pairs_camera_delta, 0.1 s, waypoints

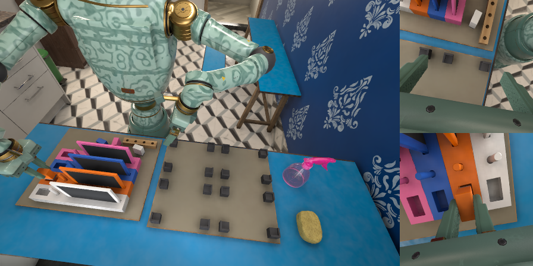R -549 137 640, 11 62 78, -10 78 -61, 21. L -101 -16 629, -47 51 72, 9 -78 62, 110. Base. Camera 724, 7 -61 -79

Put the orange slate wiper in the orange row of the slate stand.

R: position x=-2 y=+13 z=+16 grip=-4 | L: position x=+0 y=+0 z=+0 rotation rx=+0.0 ry=-0.5 rz=+0.7 | base forward=+0 left=-1 turn_left=+0.0
